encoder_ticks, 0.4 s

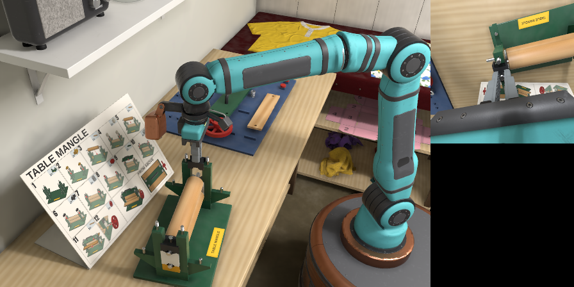R joints -33 8 88 0 84 26, 633 372 200, -1 0 -100, -12 99 0, 10. Base. Camera 299 1205 934, 25 -75 -61, -94 -33 1
1673,2142,3049,2053,3002,2345,10,0,0,2048

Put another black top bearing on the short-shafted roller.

1674,2144,3095,2052,2954,2345,8,0,0,2048
